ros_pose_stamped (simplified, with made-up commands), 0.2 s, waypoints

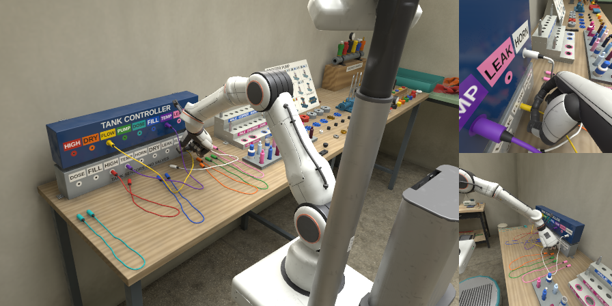R 821 -102 38, 49 25 -84, 11 -97 -23, 0, tips 25 56 154, 29 76 157, 10 65 87, -14 62 78, -32 60 71. Base. Camera -295 652 746, 66 -60 -46, -65 -76 6
pose: {position: {x: 0.8214, y: -0.1021, z: 0.0383}, orientation: {x: -0.958, y: -0.021, z: -0.257, w: 0.126}}
gripper: {position: 0.0000}
thumb: {thumb_x: 0.0255, thumb_y: 0.0557, thumb_z: 0.1540}
index: {index_x: 0.0288, index_y: 0.0762, index_z: 0.1568}
middle: {middle_x: 0.0096, middle_y: 0.0650, middle_z: 0.0874}
ring: {ring_x: -0.0144, ring_y: 0.0619, ring_z: 0.0781}
little: {little_x: -0.0319, little_y: 0.0602, little_z: 0.0710}
base: {forward: 0.0000, left: 0.0000, turn_left: 0.000}

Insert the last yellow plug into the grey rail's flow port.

pose: {position: {x: 0.8229, y: -0.1004, z: 0.0400}, orientation: {x: -0.958, y: -0.023, z: -0.257, w: 0.126}}
thumb: {thumb_x: 0.0255, thumb_y: 0.0597, thumb_z: 0.1520}
index: {index_x: 0.0278, index_y: 0.0702, index_z: 0.1538}
middle: {middle_x: 0.0096, middle_y: 0.0640, middle_z: 0.0884}
ring: {ring_x: -0.0145, ring_y: 0.0623, ring_z: 0.0775}
little: {little_x: -0.0309, little_y: 0.0602, little_z: 0.0720}
base: {forward: -0.0001, left: 0.0000, turn_left: 0.000}
